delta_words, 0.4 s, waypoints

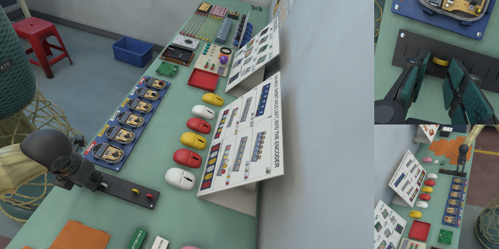R -218 596 265, 6 98 19, 96 0 -28, 32. Camera 632, 10 75 65, 99 -13 0

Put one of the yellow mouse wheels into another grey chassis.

R right 1 up 1 close 21
